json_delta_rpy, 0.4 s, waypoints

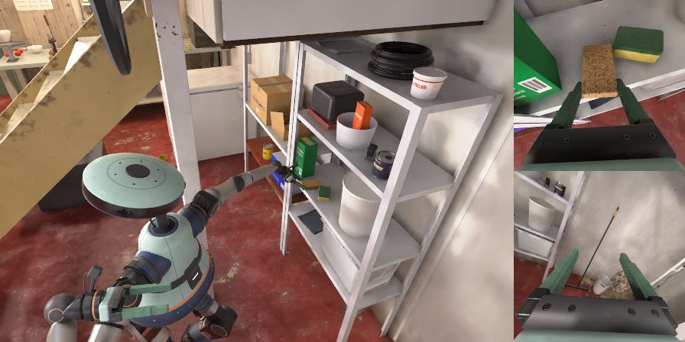R 261 -250 1238, 82 57 -7, 55 -72 42, 80. L 294 870 796, 64 41 -65, 54 -84 -1, 61. Camera 643 -558 1938, -34 74 -59, 91 42 1

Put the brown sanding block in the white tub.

{"left": {"position": {"x": -4.7, "y": -24.5, "z": 41.1}, "rotation": {"roll": 2.2, "pitch": 1.1, "yaw": -0.6}, "grip": 0.64}}
